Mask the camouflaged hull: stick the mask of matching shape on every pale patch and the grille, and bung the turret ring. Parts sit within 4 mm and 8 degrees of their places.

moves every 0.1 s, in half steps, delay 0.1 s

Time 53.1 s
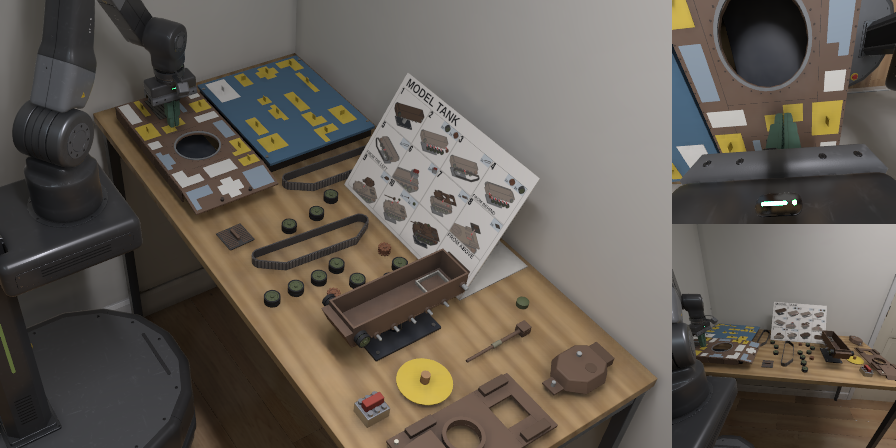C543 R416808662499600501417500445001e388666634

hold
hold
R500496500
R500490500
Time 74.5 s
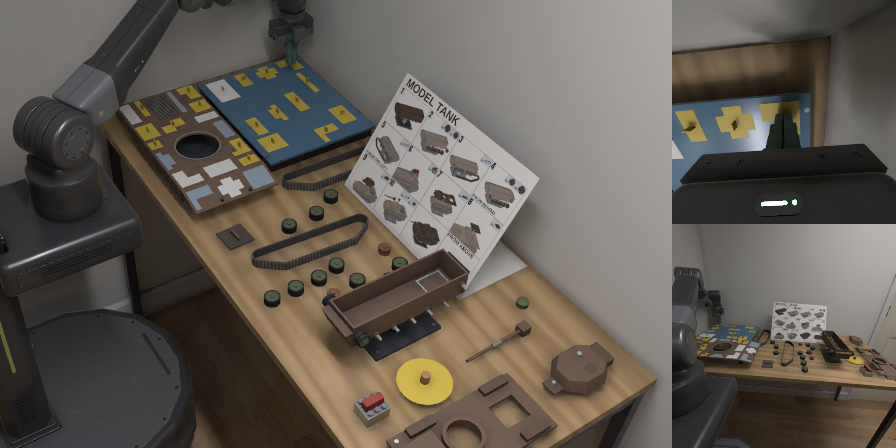C543 R482812742500600500584500555001e423725677

R494446484500510500500
R484448459500526500500
R471458431500546500500
R461472406500564500500
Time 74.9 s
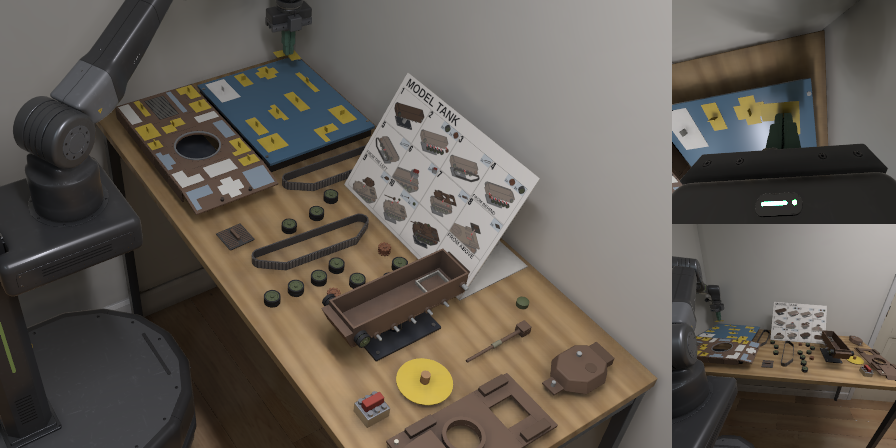C543 R480802737500600500590500543001e421716673

R454488389500576500500
R451498381500582500500
R449498380499584502500
R450498378499584502500
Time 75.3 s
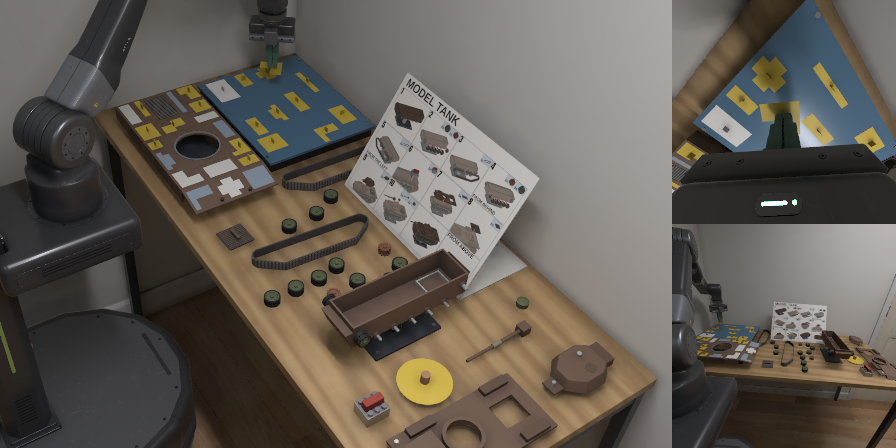C543 R469800710500600500598500480001e413690656

R450500378500584500500
R450500378500582500500
R449498380499582502500
R449498380499584502500
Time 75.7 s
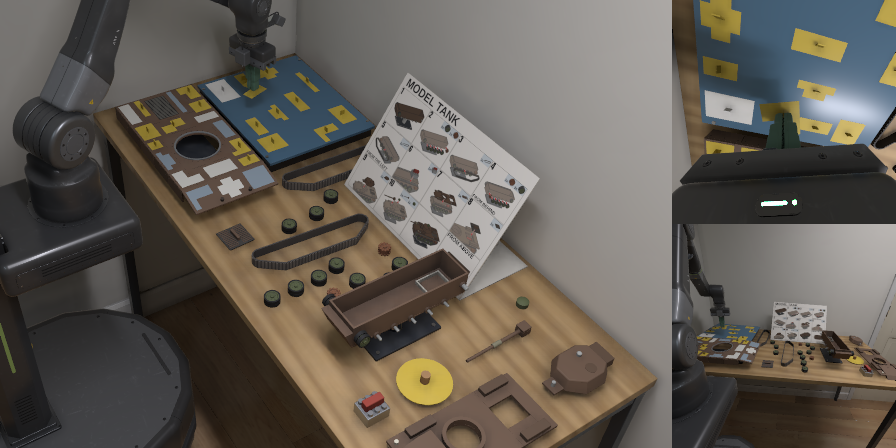C543 R460800688501600501574500432001e409679646

R449498380499584502500
R450498378499584502500
R451500381497584501500
R451500381498584499500
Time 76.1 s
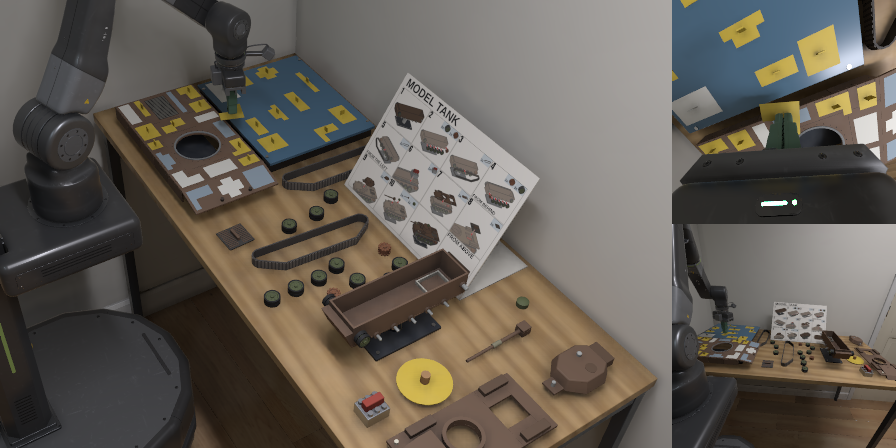C543 R449800662500600501520501402001e403669632

R451498381500584500500
R449498380500584500500
R449500380499584502500
R451502385497580501500
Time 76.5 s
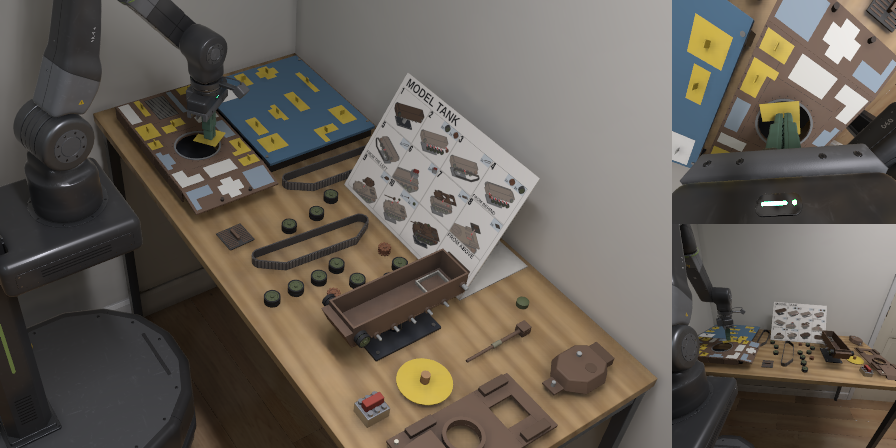C543 R439800637500600501459501409001e396662618

R456504392498576499500
R464508414498560499500
R475514441500542500500
R488516470499522502500
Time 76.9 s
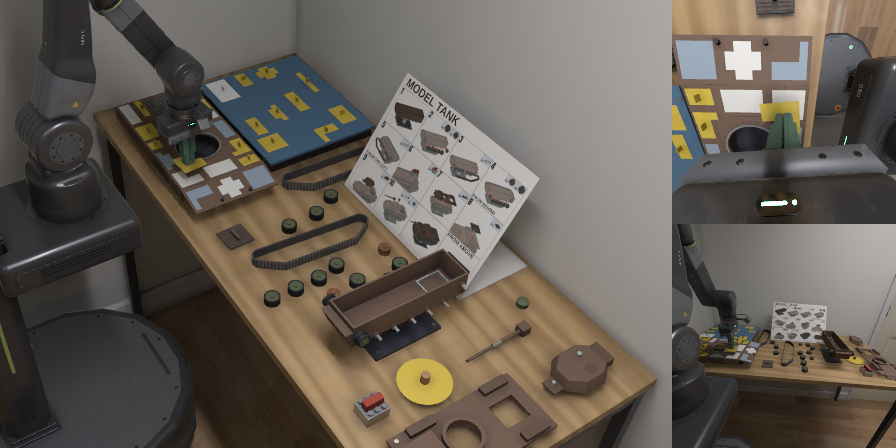C543 R430802615500600501418501442001e391659607

R496516489
R498514499
R499510502
R500504500
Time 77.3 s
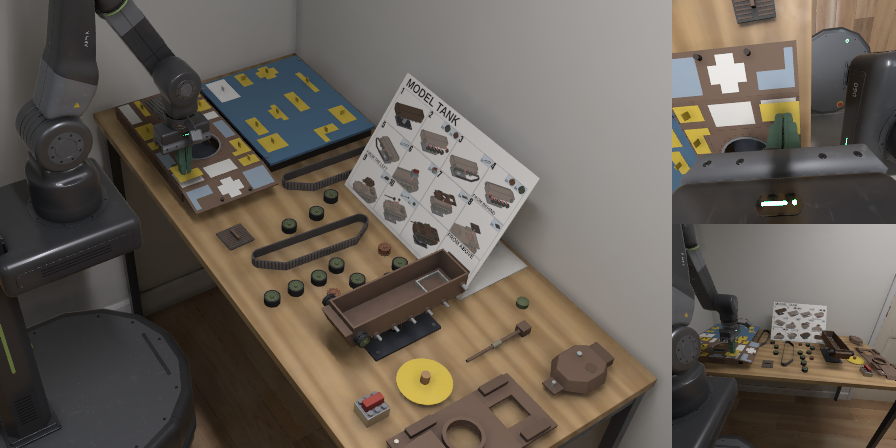C543 R429805614499600500417500445001e395660609

hold
R500500500
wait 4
R499500502
hold
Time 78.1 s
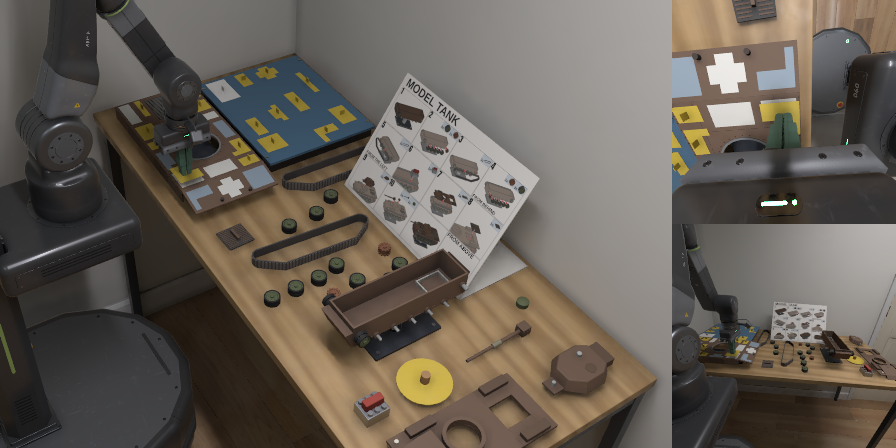C543 R429805614500600500417500445001e395660609

hold
hold
R501506498
R503514499502502501500
R501516498
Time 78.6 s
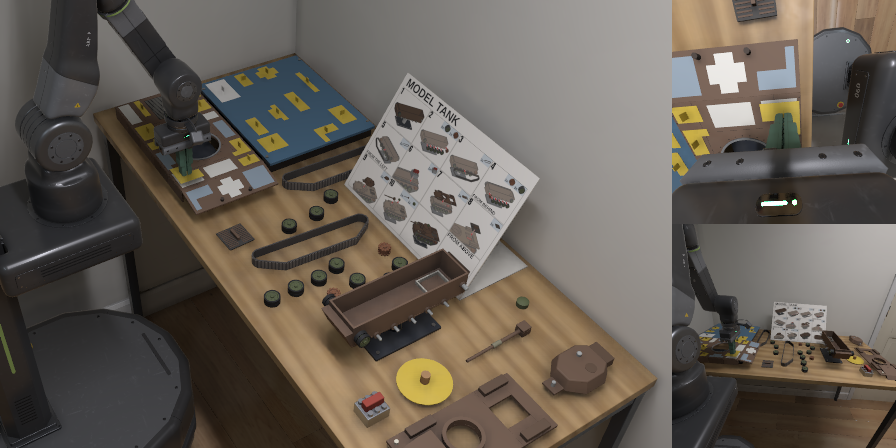C543 R429806614500600500417500445001e396661610

R501514498
R498510499
R498508499
hold
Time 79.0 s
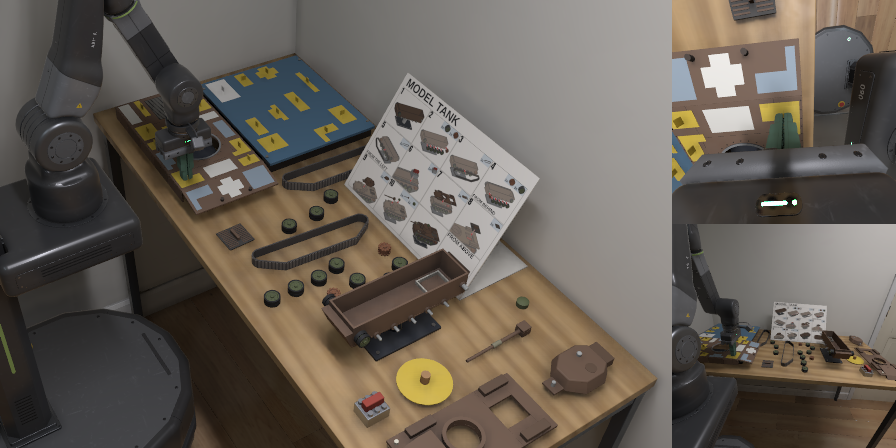C543 R430808614499600501416500445001e400662612

hold
R500500500
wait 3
R500500500500500500516
hold
R500502500
hold
hold
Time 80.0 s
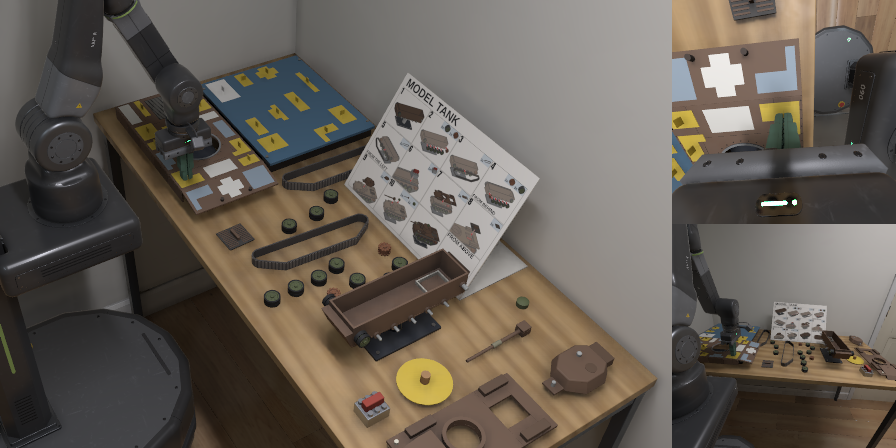C543 R430808614499600501416500445011e400662612

R498502499
R498500499
R498494499
R500486500
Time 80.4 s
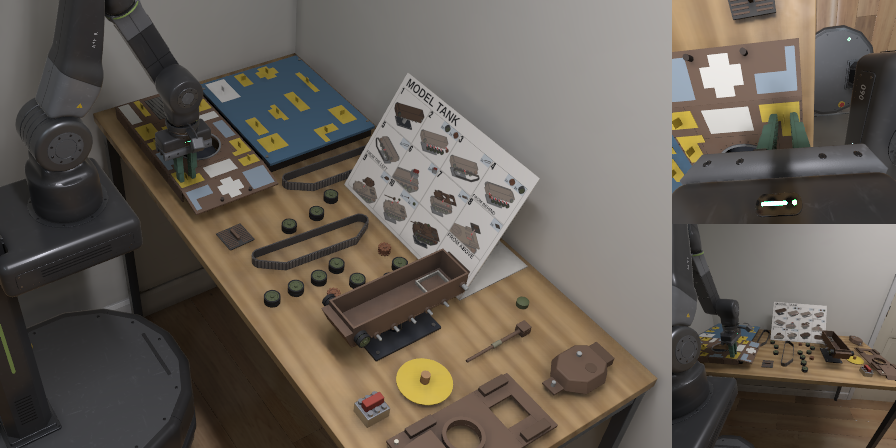C543 R429809614499600501416500445017e401662613

R504476506
R508470515
R523472540
R539480566
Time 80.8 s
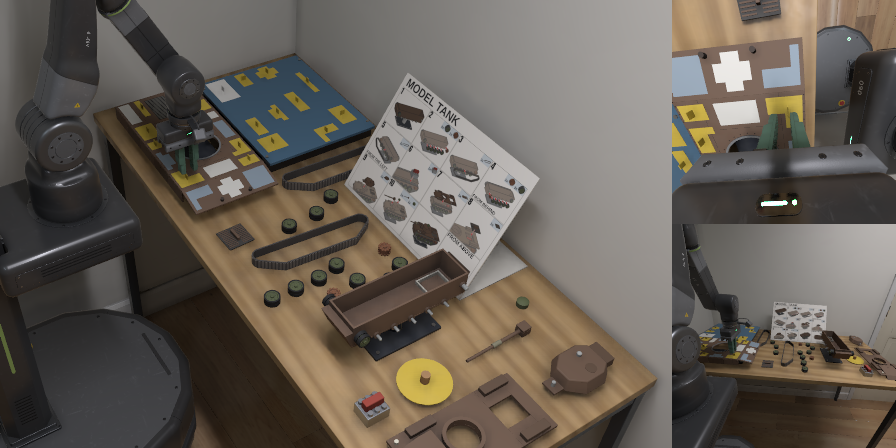C543 R431804616499600501416500445017e395660609

R556488591
R566496607
R569500615
R571500616
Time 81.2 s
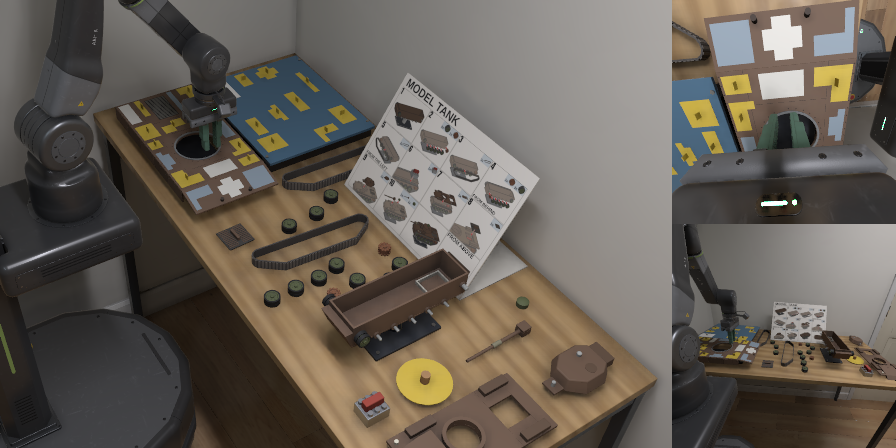C543 R445802640499600500416499445017e401664620

R569500615501500498500
R568502613
R560510600
R551520582
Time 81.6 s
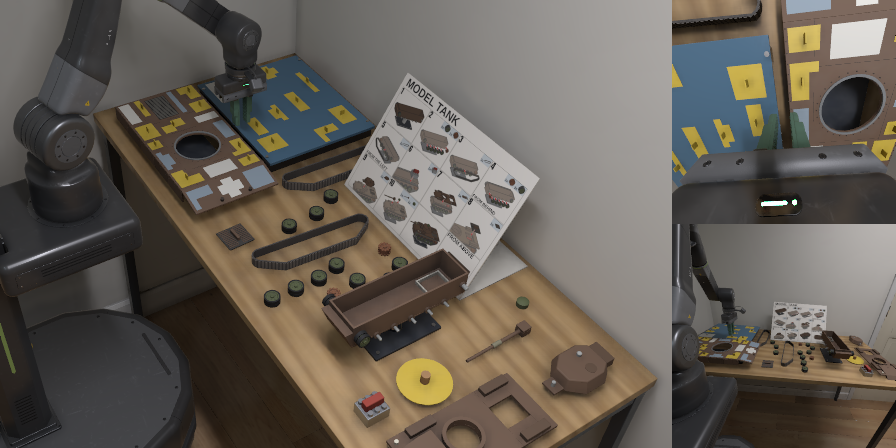C543 R458802661500600500416500445017e407670630

R533528556
R517530528
R505530509
R500530500
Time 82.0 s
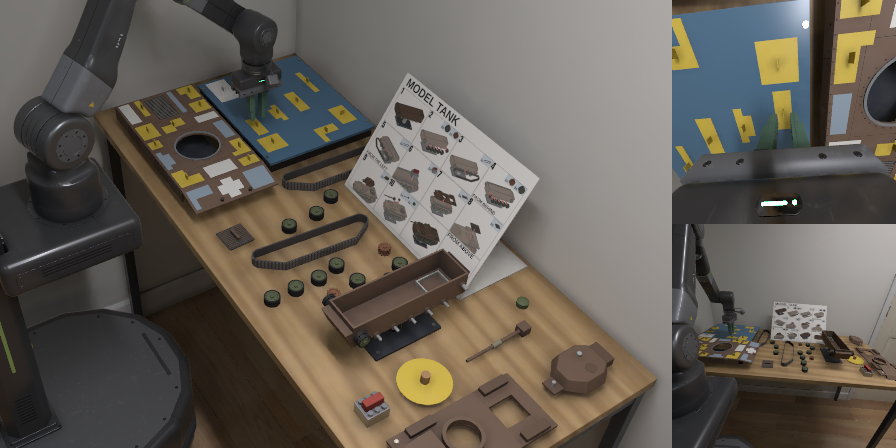C543 R465808672500600500416500445017e414678640

R499526497
R499518497
R499508497
hold
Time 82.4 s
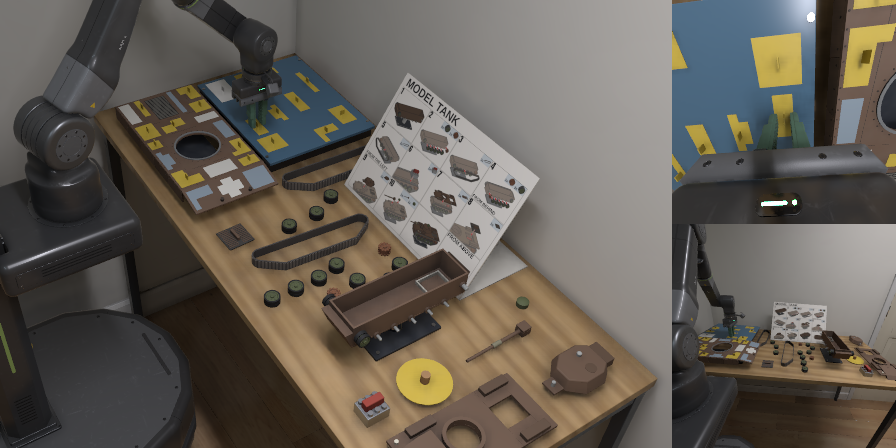C543 R465813672500600500416500445017e416681642

hold
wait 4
R499498497498500499483
hold
hold
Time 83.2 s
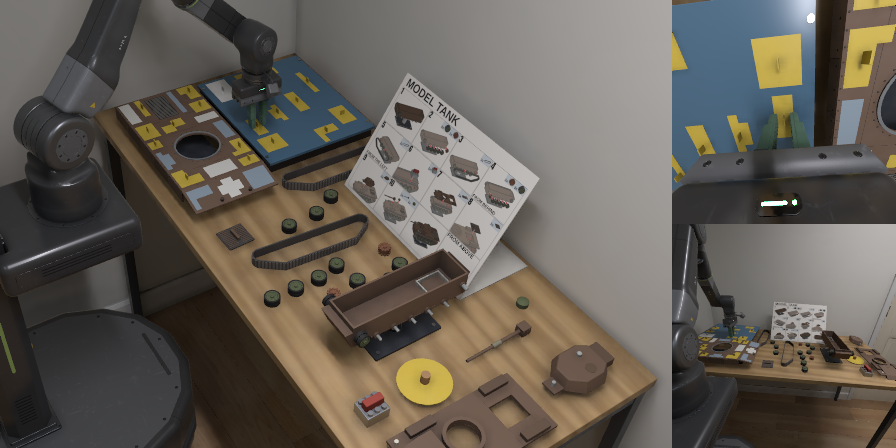C543 R465813672500600500416500445017e416681642

hold
hold
hold
R498494499
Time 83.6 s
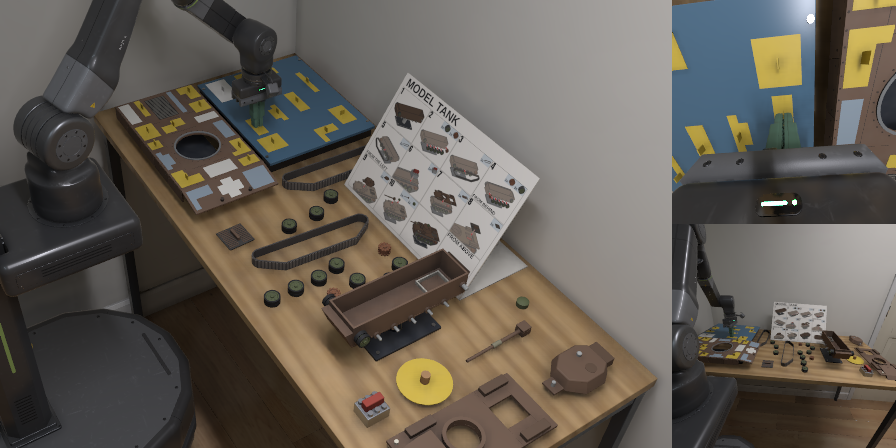C543 R465813672500600500416500445001e416681642

R498482499
R496466498
R492450494
R479446488
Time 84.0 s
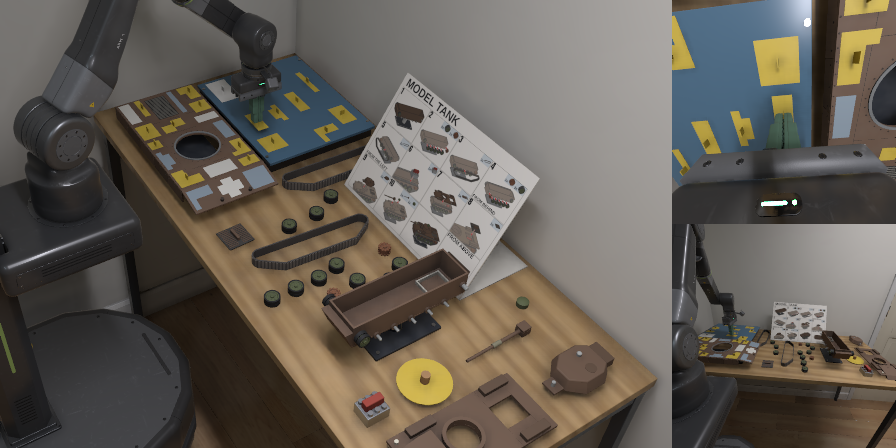C543 R464808672500600500416500445001e415679641

R458454477
R442470468
R432488461
R436502462
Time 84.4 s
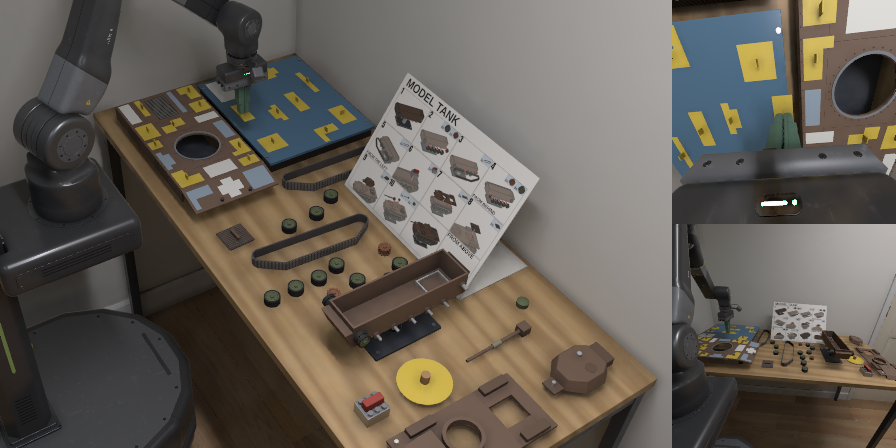C543 R453800665500600500416500445001e404670632

R450512471
R468514483
R486516491
R495514497
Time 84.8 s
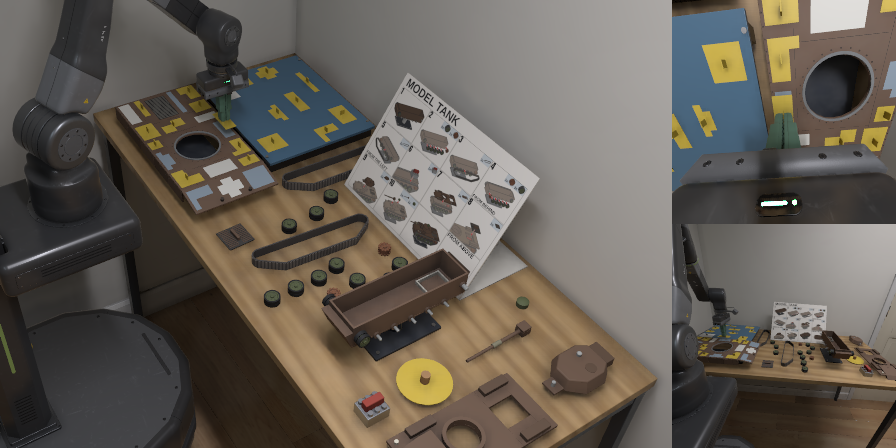C543 R446803661500600500416500445001e401668631

R498512499
R498506499
hold
hold
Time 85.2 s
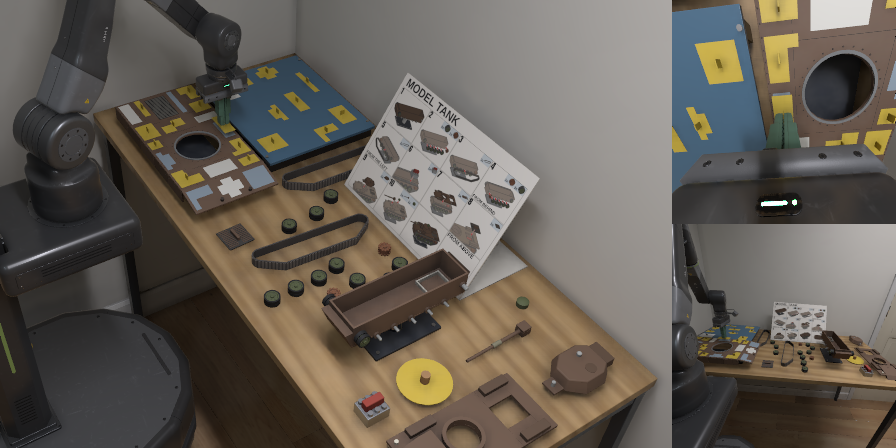C543 R446805661500600500416500445001e402670633

R501506498
R502512496
R502516496
R501514498
R499510497
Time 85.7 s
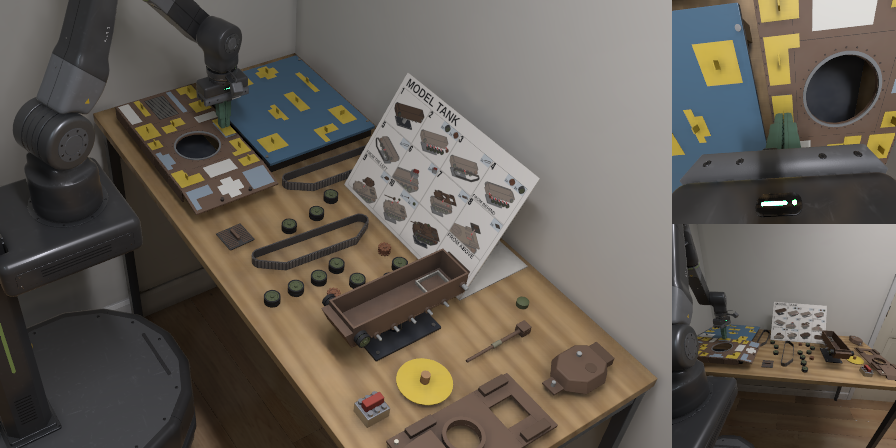C543 R446808661500600500416500445001e404671634

R498506499
hold
hold
R498500499
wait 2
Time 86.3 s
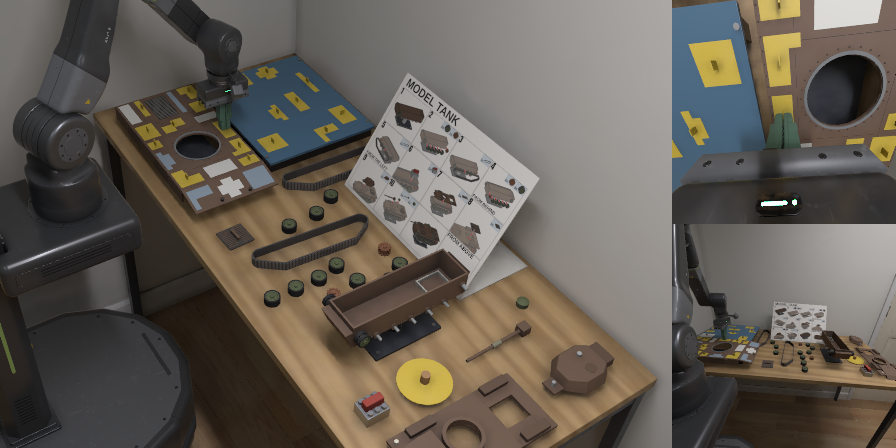C543 R446808661500600500416500445001e404671635

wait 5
R498500499500500500516
hold
R498502499
hold
hold
hold
R499496497
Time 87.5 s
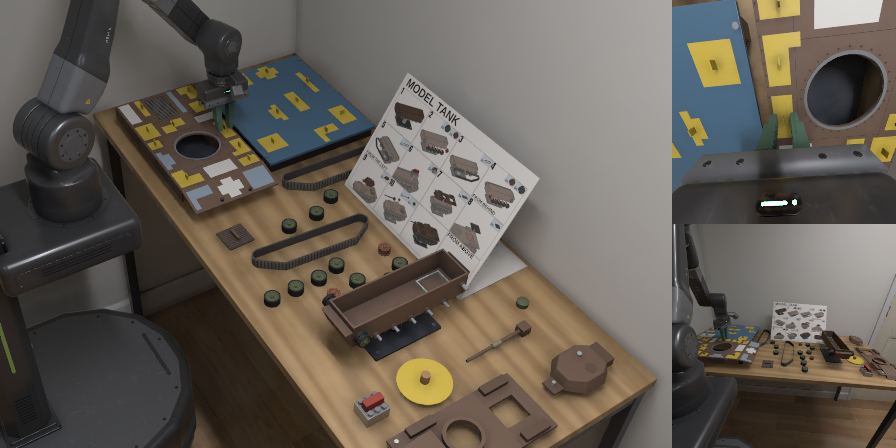C543 R446809661500600499416500445017e404671635

R499490497
R500484500
R506476505
R514470511
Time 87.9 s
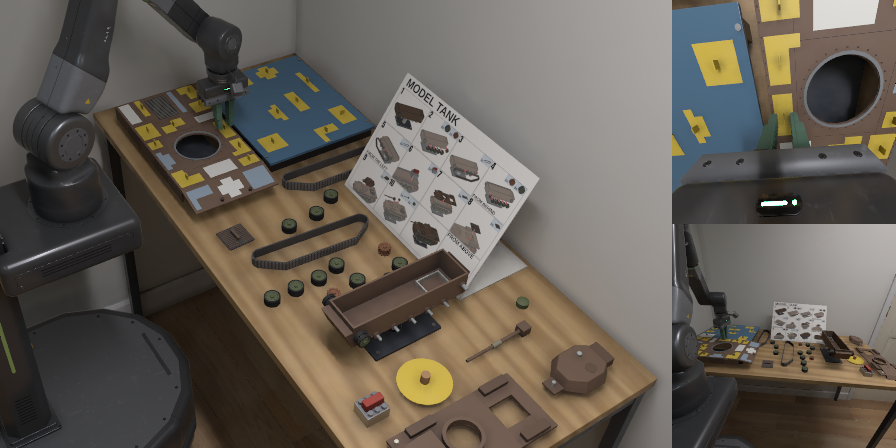C543 R446806661500600500416500445017e404671634

R534474530
R554480548
R572490563
R581496572
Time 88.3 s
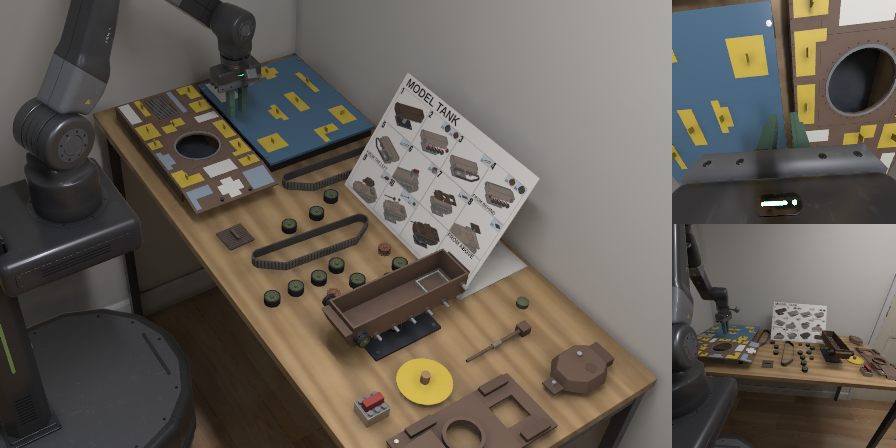C543 R455801669500600499416500445017e405671634

R583500576
R583500576
R583502576
R579504571503498499500
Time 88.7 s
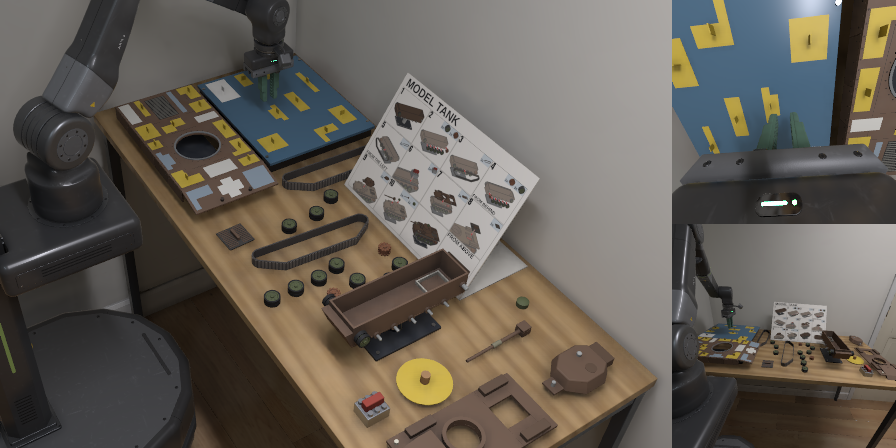C543 R473802686500600499416499445017e415681644

R570512563
R556520549
R534528532
R515532514
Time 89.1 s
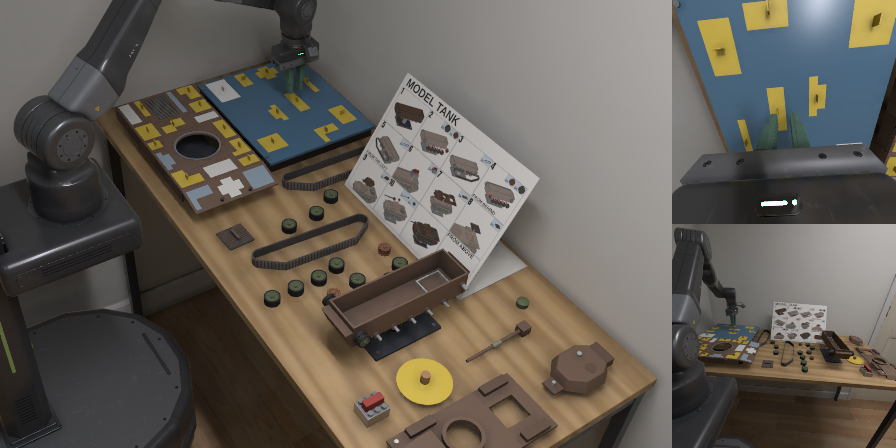C543 R487805698500600500417500445017e424693652

R503532504
R500528500
R498522499
R499514497
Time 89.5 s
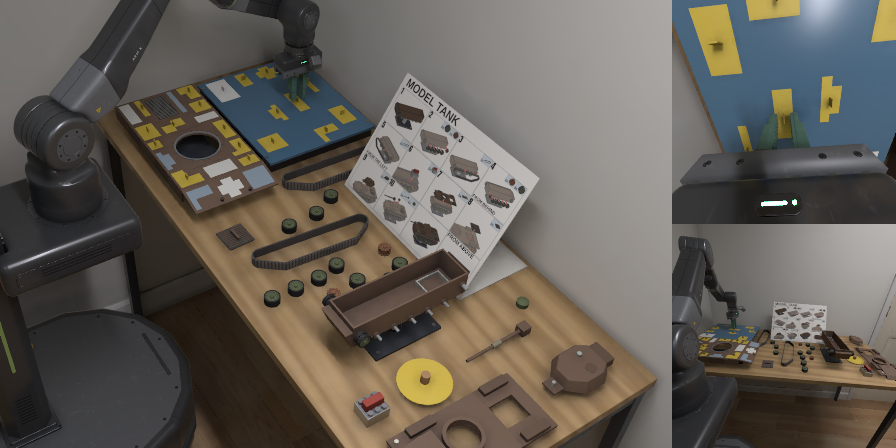C543 R488812700500600500417500445017e427699655

R499506497
hold
hold
R498498499500500500483
hold
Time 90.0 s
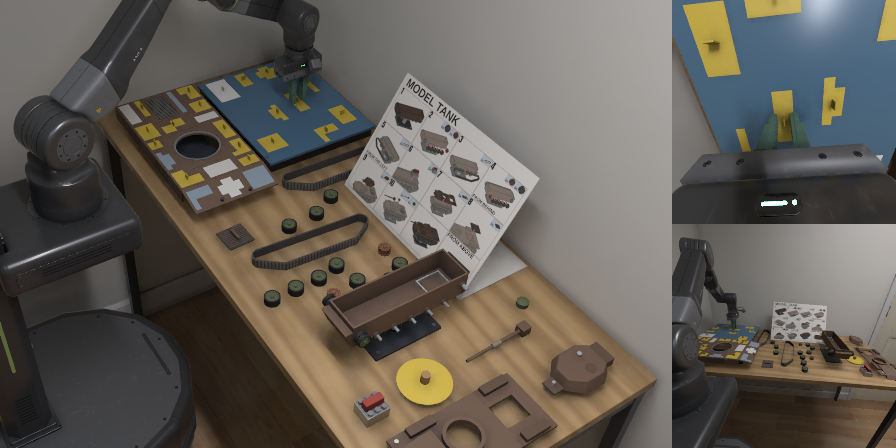C543 R488813700500600500417500445017e428699656

hold
hold
hold
R499490497
R498476499
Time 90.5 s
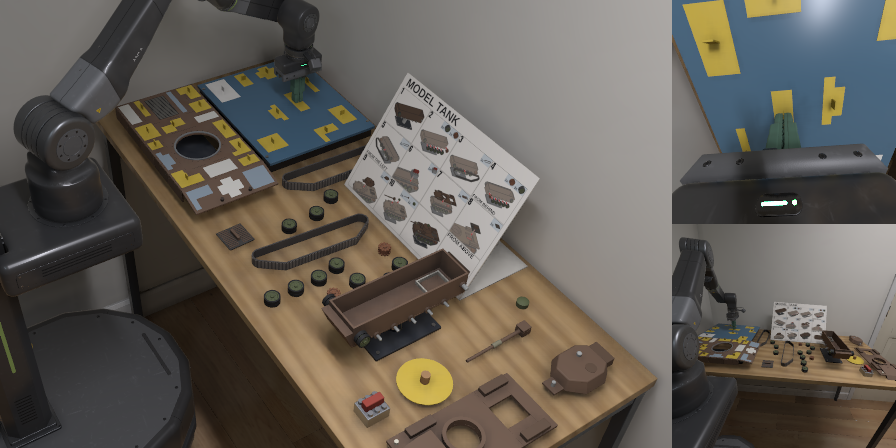C543 R488813700500600500417500445001e427700656

R493460497
R487448496
R465446490
R438456481
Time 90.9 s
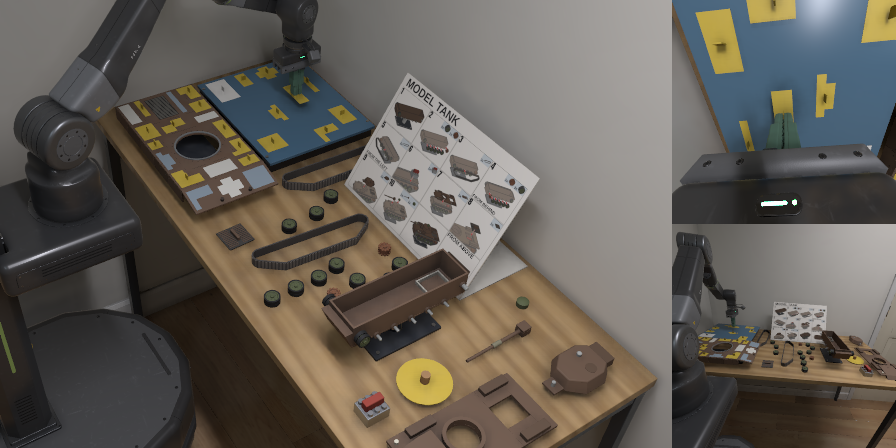C543 R487806699500600500417500445001e425695653

R413472473
R395488469
R387496468
R385500467
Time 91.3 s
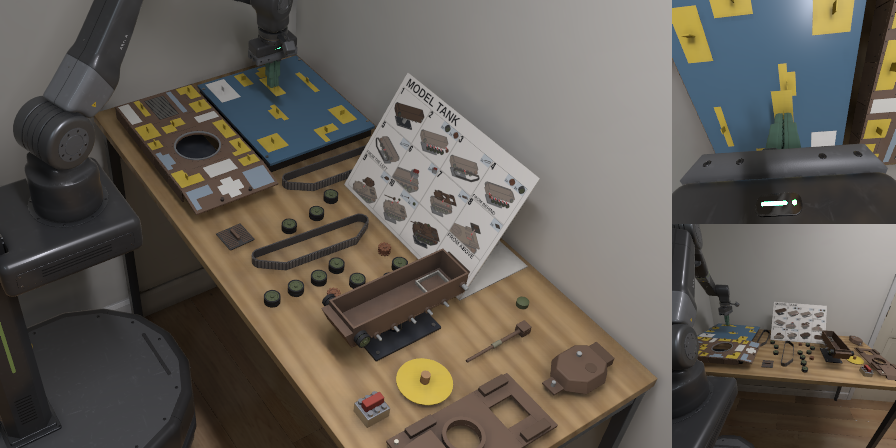C543 R470800695500600500417500445001e414683648

R386500465
R384498464
R383498466
R385498467
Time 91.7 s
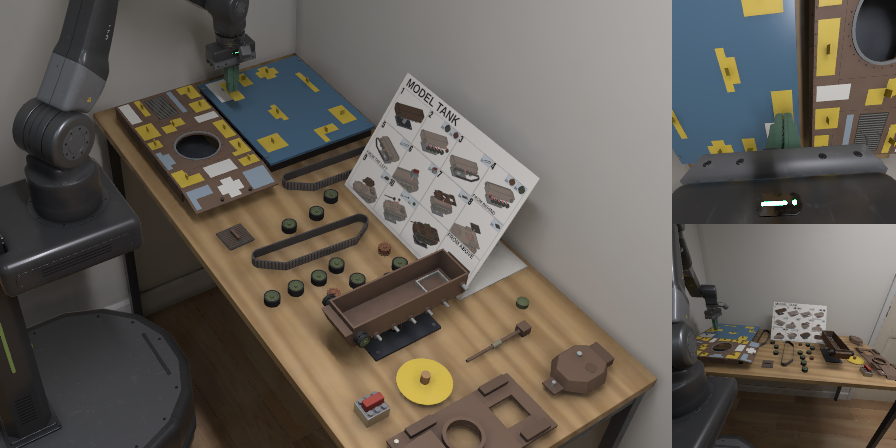C543 R445800688501600500417501445001e400674642

R386498465
R386498465
R385498467
R385498467
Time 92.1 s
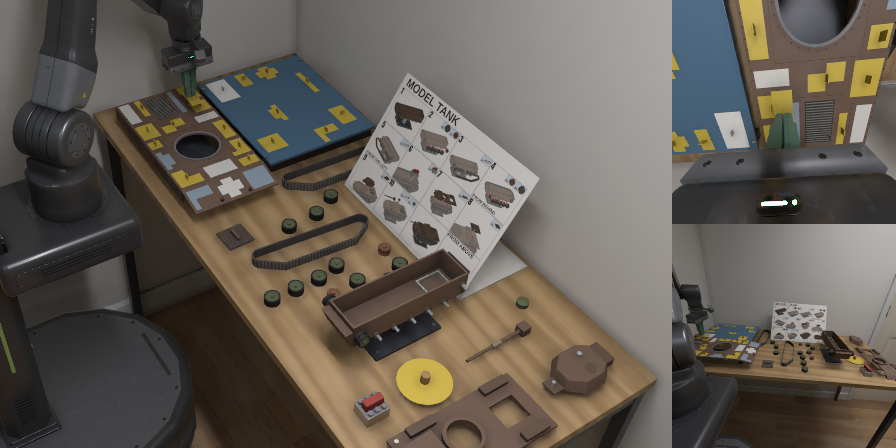C543 R418800680501600500417501445001e383666635

R390500467
R396504467
R415510474
R442512483
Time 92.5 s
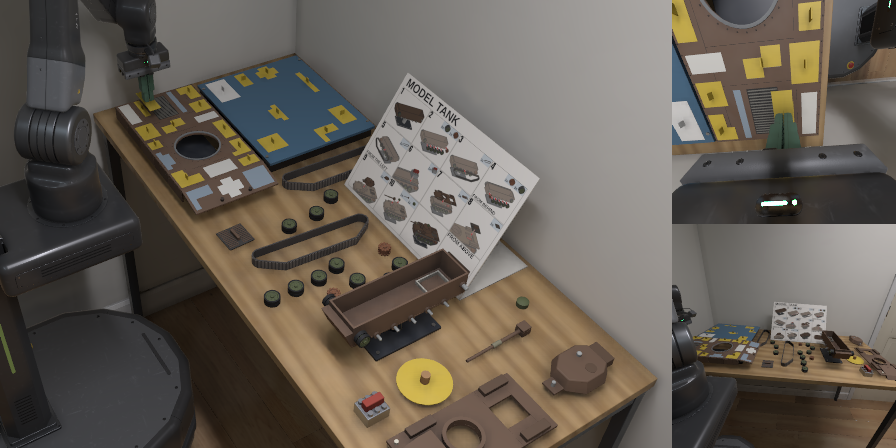C543 R397800674501600500417501445001e375663630

R469514491
R488516497
R498514499
R501510498
